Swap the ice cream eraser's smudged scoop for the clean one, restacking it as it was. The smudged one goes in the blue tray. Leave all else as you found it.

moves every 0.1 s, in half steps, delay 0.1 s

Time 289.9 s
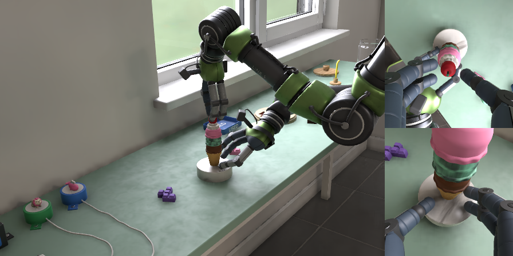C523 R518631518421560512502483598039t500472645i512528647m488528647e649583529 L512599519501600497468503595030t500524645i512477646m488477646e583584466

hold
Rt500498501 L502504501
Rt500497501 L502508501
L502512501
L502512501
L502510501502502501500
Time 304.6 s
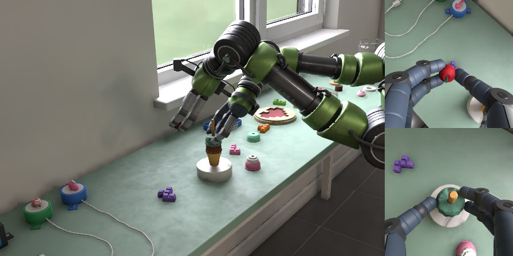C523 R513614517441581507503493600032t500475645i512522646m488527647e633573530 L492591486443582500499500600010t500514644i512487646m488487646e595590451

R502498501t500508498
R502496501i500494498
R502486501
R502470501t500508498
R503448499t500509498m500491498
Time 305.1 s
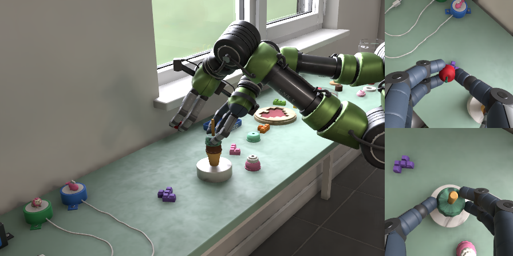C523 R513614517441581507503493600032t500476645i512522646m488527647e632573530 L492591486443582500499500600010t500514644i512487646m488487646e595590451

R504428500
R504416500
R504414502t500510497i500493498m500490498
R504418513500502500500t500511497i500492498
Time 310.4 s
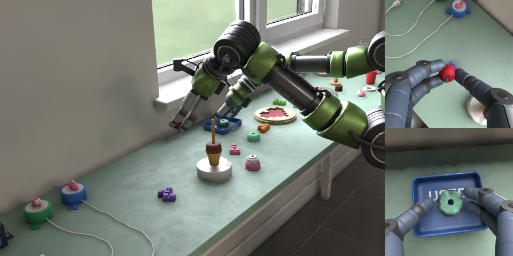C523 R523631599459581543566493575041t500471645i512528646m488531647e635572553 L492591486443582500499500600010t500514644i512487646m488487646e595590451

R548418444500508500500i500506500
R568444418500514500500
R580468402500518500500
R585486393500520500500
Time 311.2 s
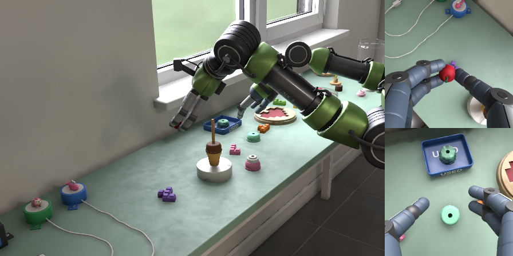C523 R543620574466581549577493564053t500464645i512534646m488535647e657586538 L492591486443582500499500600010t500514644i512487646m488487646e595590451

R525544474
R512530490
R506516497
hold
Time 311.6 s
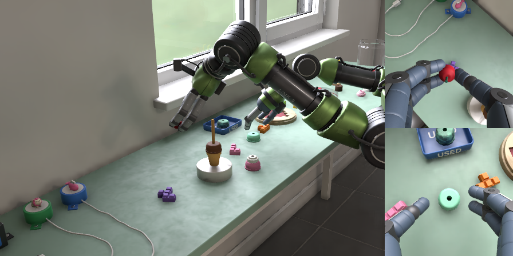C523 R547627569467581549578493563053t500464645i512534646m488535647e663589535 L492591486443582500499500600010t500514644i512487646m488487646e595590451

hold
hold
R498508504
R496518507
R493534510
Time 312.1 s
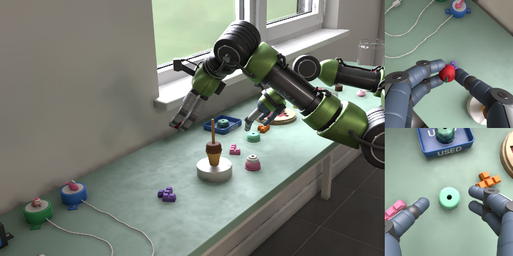C523 R547628569467581549577493563053t500464645i512534646m488535647e663589535 L492591486443582500499500600010t500514644i512487646m488487646e595590451

R493544510499502502500
R495544509
R500538504t500504500i500496500m500496500
R501524503500500500500t500505500i500495500m500495500
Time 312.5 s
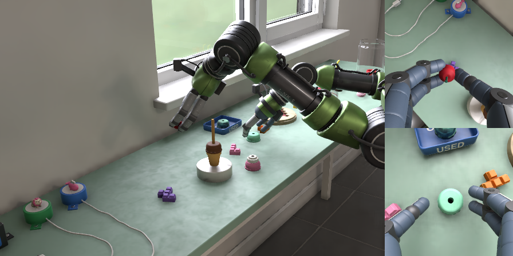C523 R545634570467581549578493562053t500464645i512534646m488535647e662588535 L492591486443582500499500600010t500514644i512487646m488487646e595590451

R503514499m500495500
Rt500505500i500495500m500495500
R503502499t500505500i500495500m500495500
Ri500495500m500495500
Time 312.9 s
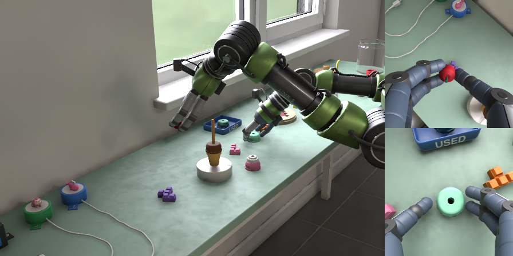C523 R545637571468581549578493562043t500469645i512530646m488530647e661588535 L492591486443582500499500600010t500514644i512487646m488487646e595590451

Rt500504500i500495500m500494500
Rt500504500i500495500m500499500
Rt500499500i500495500
Rt500499500i500495500
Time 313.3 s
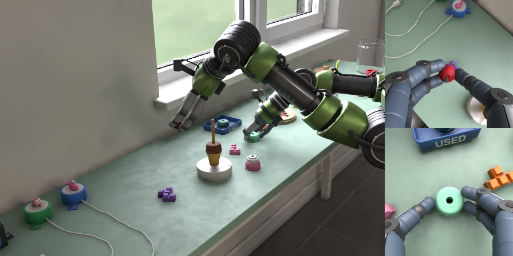C523 R545637571468581549578493562035t500473645i512524646m488526647e661588535 L492591486443582500499500600010t500514644i512487646m488487646e595590451

Rt500501500i500499500m500498499
Rt500507498i500498499m500495498
Rt500511497i500496498m500492498
Rt500509498m500494499
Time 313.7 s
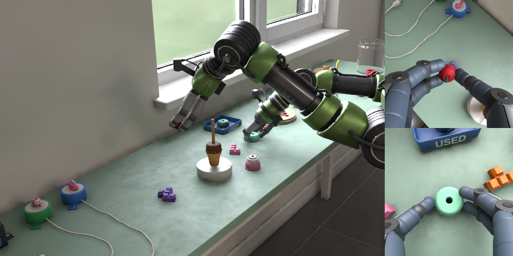C523 R545637571468581549578493562034t500473645i512522647m488526646e661588535 L492591486443582500499500600010t500514644i512487646m488487646e595590451

Rm500493499
hold
R503486499500496500500i500495499
R503472499500492500500t500508498
R503442499500484500500m500492498
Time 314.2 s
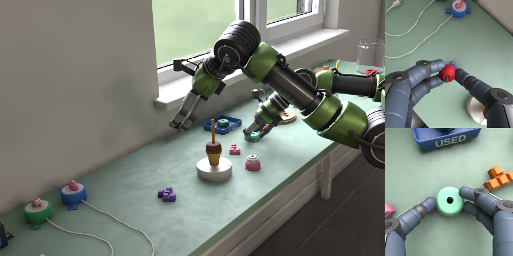C523 R545637571468581549578493563031t500475645i512522646m488526647e661588535 L492591486443582500499500600010t500514644i512487646m488487646e595590451

R502414496500478500500i500494499
R495392484500472500500t500509498
R490382468500468500500m500491498
R484392453500464500500i500494498
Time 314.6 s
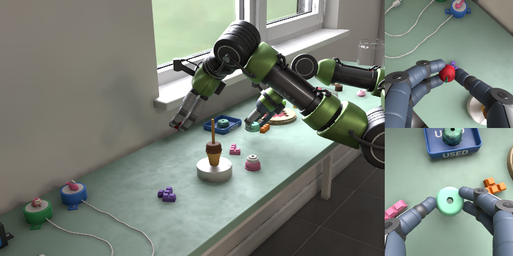C523 R545626570463581545571493570031t500475645i512521646m488525647e662588536 L492591486443582500499500600010t500514644i512487646m488487646e595590451

R480408440500460500500t500510497i500493498m500490498
R474422425500458500500
R468430414499456502500t500511497i500493498
R466436405499456502500
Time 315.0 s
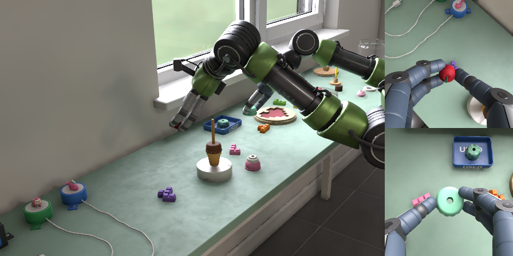C523 R541610561454581537555493584031t500475645i512521646m488525647e658587536 L492591486443582500499500600010t500514644i512487646m488487646e595590451

R464440405499456502500
R467448408500456500500
R468454414500456500500
R465458407500460500500
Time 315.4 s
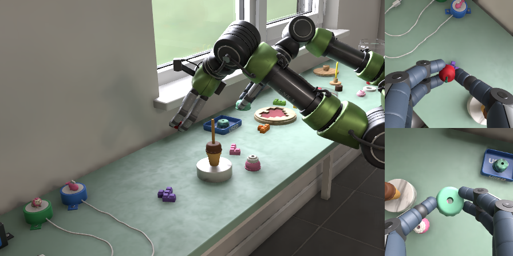C523 R535601546446581525533493594030t500476645i512521646m488525647e651584535 L492591486443582500499500600010t500514644i512487646m488487646e595590451

R462462396500464500500
R458470390500468500500
R461476394500474500500
R470486414498480499500
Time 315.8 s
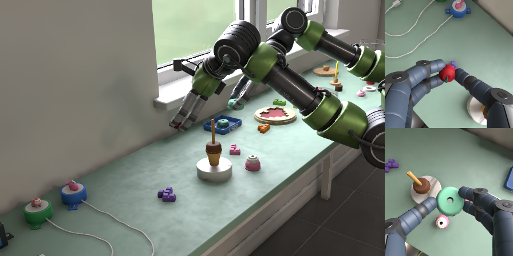C523 R528595530442581513513493599030t500476645i512521646m488525647e643580533 L492591486443582500499500600010t500514644i512487646m488487646e595590451

R481492438498486499500
R491496466
R498498483499494502500
hold
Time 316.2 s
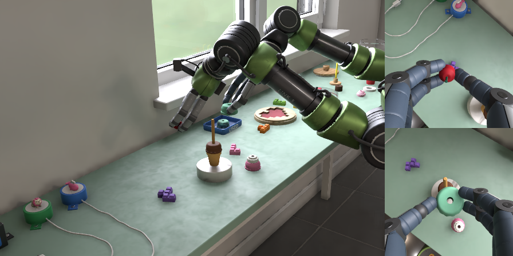C523 R524594518442581508503493600030t500476645i512521646m488525647e638577530 L492591486443582500499500600010t500514644i512487646m488487646e595590451

hold
hold
hold
R492498503
R478500502499500497500
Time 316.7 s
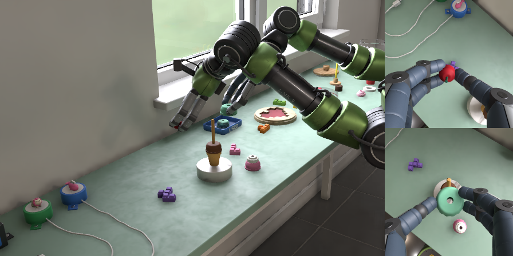C523 R523594517441581506502493600030t500476645i512521646m488525647e638577530 L492591486443582500499500600010t500514644i512487646m488487646e595590451

R455500504500500496500
R442504503
R449508503500502496500
R467514503
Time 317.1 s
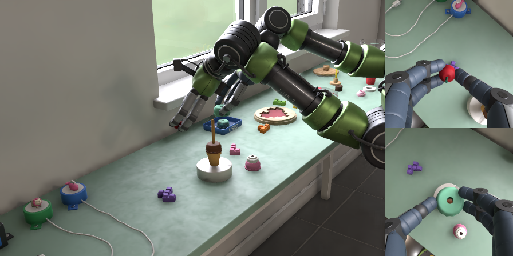C523 R518594518443582506502493600030t500476645i512521646m488525647e632573530 L492591486443582500499500600010t500514644i512487646m488487646e595590451

R486518502
R496520500500500500500
R500528500
R502536501
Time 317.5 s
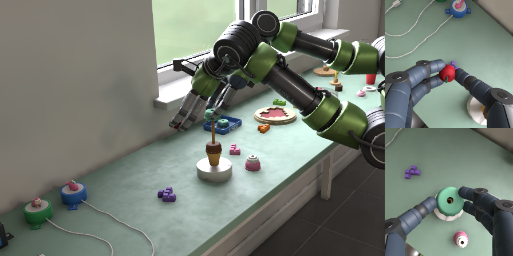C523 R513597518444583507502493600030t500476645i512521646m488525647e629570530 L492591486443582500499500600010t500514644i512487646m488487646e595590451

R503552499
R504562500
R504566500
R502562501
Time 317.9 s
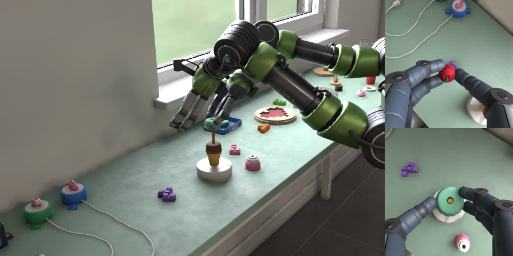C523 R513604518444583507502493600031t500475645i512521646m488525647e630571530 L492591486443582500499500600010t500514644i512487646m488487646e595590451

R502546501
R503532499t500510497m500489497
R503518499
hold
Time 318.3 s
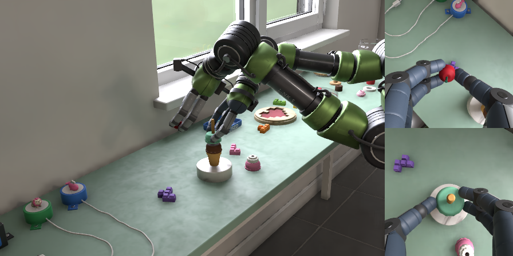C523 R513613518444583507502493600031t500475645i512521646m488526647e631572530 L492591486443582500499500600010t500514644i512487646m488487646e595590451

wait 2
Rt500505499i500496499m500494499
Rt500501500i500499500m500499500
Rt500499500i500502500m500502500
R502500501t500497500i500503500m500503500
Rt500496500i500504500m500504500
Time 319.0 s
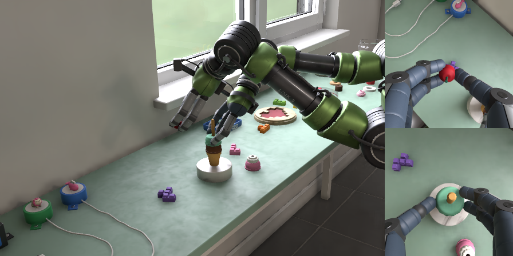C523 R513614518444583507502493600034t500473645i512523647m488527647e631572530 L492591486443582500499500600010t500514644i512487646m488487646e595590451

Rt500495500i500508500m500505500
Rm500502500
Rt500498500
Ri500502500
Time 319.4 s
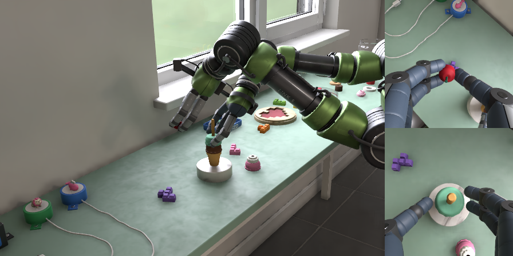C523 R513615518444583507502493600044t500469645i512530647m488531647e631572530 L492591486443582500499500600010t500514644i512487646m488487646e595590451

hold
R509496500t500495500i500504500m500504499
R521494499499500497500
R545492501498500495500t500496500
R572492504497500492500i500502500m500502500
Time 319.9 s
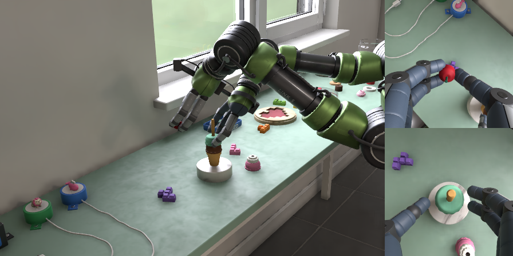C523 R514614518445583507502494600052t500465645i512533647m488534646e632573530 L492591486443582500499500600010t500514644i512487646m488487646e595590451

R597498512496500487500
R616508524496502482500
R616524533495502479500
R604542534494502481500
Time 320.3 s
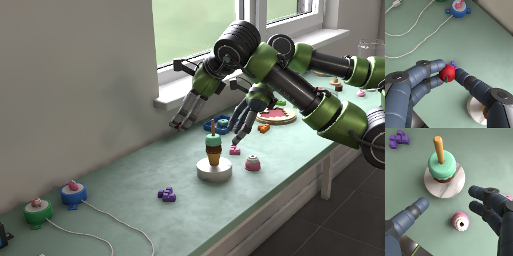C523 R529614520451587505502496600053t500464645i512535647m488535647e641579531 L492591486443582500499500600010t500514644i512487646m488487646e595590451

R580550528497500485500
R550548517
R527536509
hold
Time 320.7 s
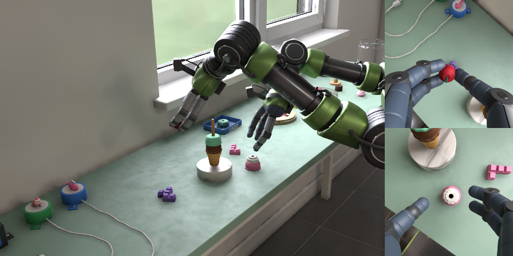C523 R541622524457590503502497600053t500464645i512535647m488535647e650584532 L492591486443582500499500600010t500514644i512487646m488487646e595590451

hold
hold
hold
hold
R498508499
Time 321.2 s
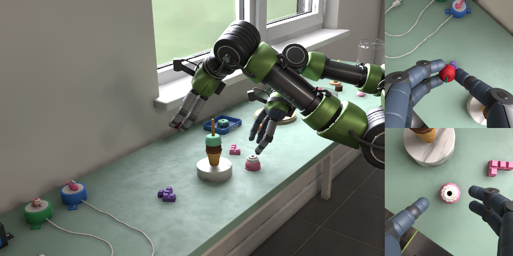C523 R542624524458591503502497600053t500464645i512535647m488535647e651585532 L492591486443582500499500600010t500514644i512487646m488487646e595590451

R496518500
R491534500
R488544498
R489550499
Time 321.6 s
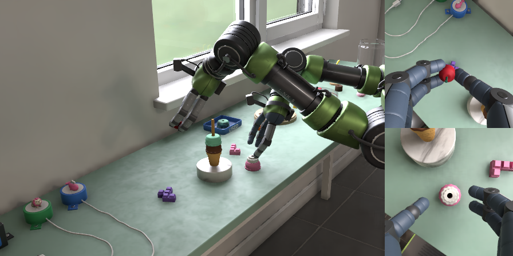C523 R541627524458591503502497600053t500464645i512535647m488535647e651584532 L492591486443582500499500600010t500514644i512487646m488487646e595590451

R494550499
R498542499
R502534501t500504500i500496500m500496500
R503520499t500505500i500495500m500495500
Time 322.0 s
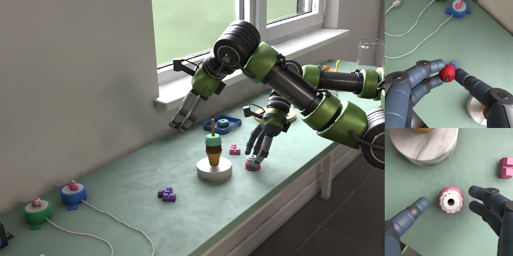C523 R539635524458591504502497600053t500464645i512535647m488535647e649584532 L492591486443582500499500600010t500514644i512487646m488487646e595590451

R503512499t500505500i500495500m500495500
Rt500505500i500495500m500495500
Rt500505500i500495500m500495500
Rt500505500i500495500m500495500
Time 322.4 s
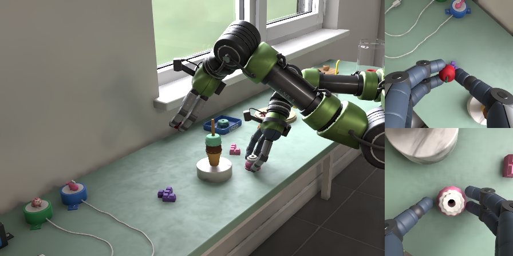C523 R539637524458591504502497600042t500470645i512529647m488529647e649584532 L492591486443582500499500600010t500514644i512487646m488487646e595590451

Rt500505500i500495500m500495500
Rt500505500i500495500m500499500
Rt500499500i500495500
Rt500501500i500499500m500499500
Rt500505499i500497499m500495499
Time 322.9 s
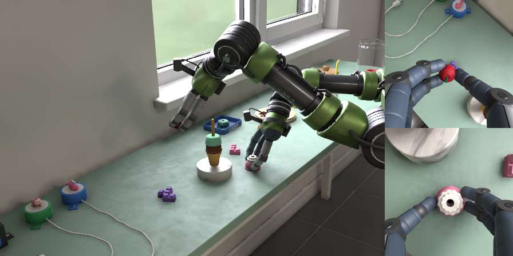C523 R539637524458591504502497600035t500474646i512524647m488527647e649584532 L492591486443582500499500600010t500514644i512487646m488487646e595590451

Rt500510497i500495498m500493498
hold
Ri500495498m500493498
Ri500494499
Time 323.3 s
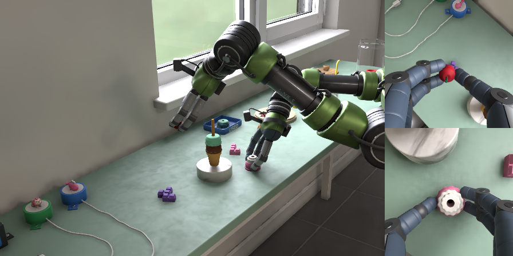C523 R539637524458591504502497600032t500475645i512523646m488526647e649584532 L492591486443582500499500600010t500514644i512487646m488487646e595590451

R504496502
R504488502
R504474502
R502448501
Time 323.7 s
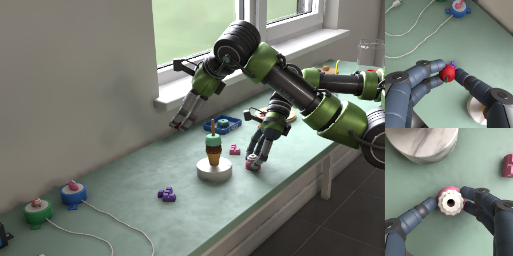C523 R539637524458591503502497600032t500476645i512523647m488526646e649584532 L492591486443582500499500600010t500514644i512487646m488487646e595590451

R502422501
R503396499
R503376499
R498364499
